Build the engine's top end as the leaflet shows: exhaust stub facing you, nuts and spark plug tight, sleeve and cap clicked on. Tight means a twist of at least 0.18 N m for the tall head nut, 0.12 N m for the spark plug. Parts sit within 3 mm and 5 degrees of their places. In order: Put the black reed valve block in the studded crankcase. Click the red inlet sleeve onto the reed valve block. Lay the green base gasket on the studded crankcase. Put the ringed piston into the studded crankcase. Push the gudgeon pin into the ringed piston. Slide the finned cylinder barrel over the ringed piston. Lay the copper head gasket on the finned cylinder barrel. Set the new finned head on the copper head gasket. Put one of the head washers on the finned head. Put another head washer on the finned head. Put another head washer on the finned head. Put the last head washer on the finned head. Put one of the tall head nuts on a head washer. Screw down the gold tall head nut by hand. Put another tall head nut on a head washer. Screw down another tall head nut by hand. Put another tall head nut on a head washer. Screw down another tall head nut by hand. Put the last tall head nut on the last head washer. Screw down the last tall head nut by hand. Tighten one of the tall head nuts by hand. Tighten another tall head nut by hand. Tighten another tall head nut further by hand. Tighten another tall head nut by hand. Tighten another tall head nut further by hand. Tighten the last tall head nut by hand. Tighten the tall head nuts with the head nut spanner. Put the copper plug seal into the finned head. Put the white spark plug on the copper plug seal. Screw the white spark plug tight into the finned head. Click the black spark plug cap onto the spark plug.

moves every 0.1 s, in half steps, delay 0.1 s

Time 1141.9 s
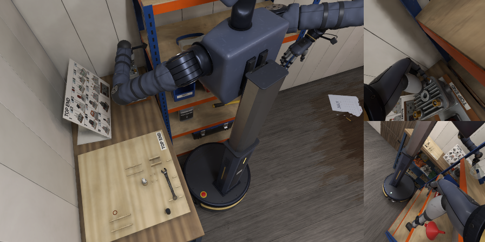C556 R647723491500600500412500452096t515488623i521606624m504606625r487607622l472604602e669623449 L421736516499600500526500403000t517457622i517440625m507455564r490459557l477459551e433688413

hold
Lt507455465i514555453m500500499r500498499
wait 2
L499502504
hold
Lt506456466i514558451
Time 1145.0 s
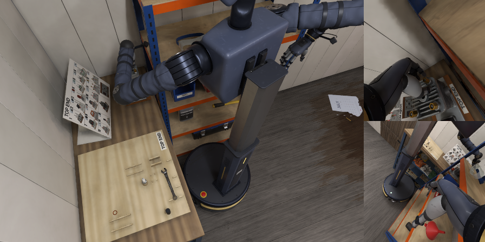C556 R647723491500600500412500452096t515488623i521606624m504606625r487607622l472604602e669623449 L421737517500600500537500407017t515476624i515431625m506457574r490460566l478461559e434689414

hold
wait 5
Lt500496500i500504500
hold
Li500504500
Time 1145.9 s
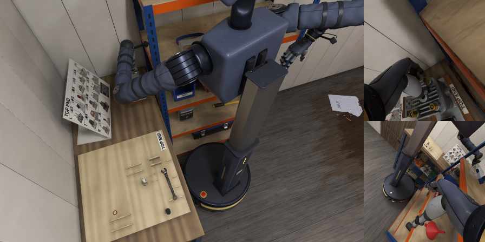C556 R647723491500600500412500452096t515488623i521606624m504606625r487607622l472604602e669623449 L421737517500600500537500407015t515474624i515433625m506457574r490460566l478461559e434689414

Lt499497500i500504500
Lt499497500i500504500
Lt500497500i501504500
Lt500497500i500504500
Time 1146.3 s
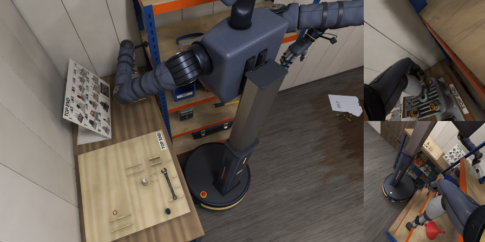C556 R647723491500600500412500452096t515488623i521606624m504606625r487607622l472604602e669623449 L421737517500600500537500407008t515470624i515437625m506457574r490460566l478461559e434689414

Lt500497500i500504500
Lt500497500i500504500
Lt500497500i500500499
Lt500497501i500499500
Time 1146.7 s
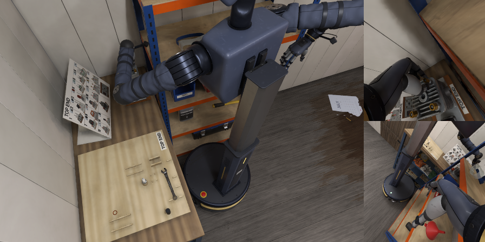C556 R647723491500600500412500452096t515488623i521606624m504606625r487607622l472604602e669623449 L421737517500600500537500407003t515467624i516440626m506456574r490460566l478461559e434689414

Lt500501500i500502500
Lt500497499i501507499m500500499r500500499
Lt501492497i502511497m500500497r500500497l501500497
Lt501491497i502511496
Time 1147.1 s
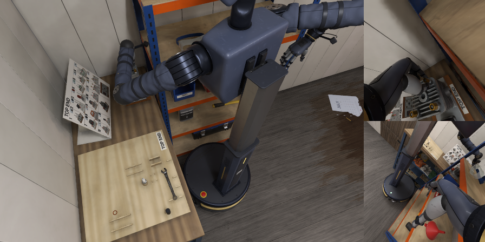C556 R647723491500600500412500452096t515488623i521606624m504606625r487607622l472604602e669623449 L421737517500600500537500407002t515466624i516441626m506456574r490460565l478461559e434689414

Lt501491497i502511496m500500497r500500497
Lm500500497r500500497l501499498
Lm500500497r500500497l501499498
Lm500500497r500500497l500499498
hold
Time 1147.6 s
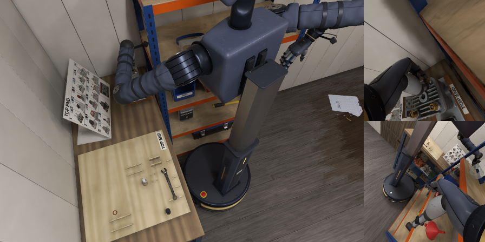C556 R647723491500600500412500452096t515488623i521606624m504606625r487607622l472604602e669623449 L420737517500600500537500407001t515465624i516442625m506456569r490460560l479460555e434689414

Lm500500497r500499497l500500498
L502498500500508500500t502481493i503520492r499499499l500499498
L502498500500520500500t504469486i506532484m500500498r499499499
L502500500500530500500t505462480i508538477m500499498r500499499
L502500500500532500500m500499498l500500499
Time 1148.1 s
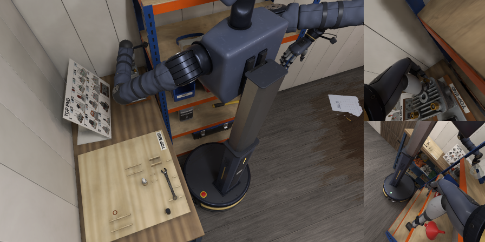C556 R647723491500600500412500452096t515488623i521606624m504606625r487607622l472604602e669623449 L420737517499600500531500405000t516464623i517443625m507456565r490459558l478459552e433688414

L502498500500526500500i508538476r500499499
Lr499499499
L502500500t502464480m499500499l501499499
hold
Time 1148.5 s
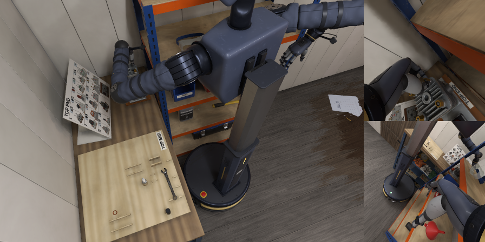C556 R647723491500600500412500452096t515488623i521606624m504606625r487607622l472604602e669623449 L420737517499600500514500401000t518463624i516443625m507455564r490458557l477459551e432686414

hold
hold
hold
hold
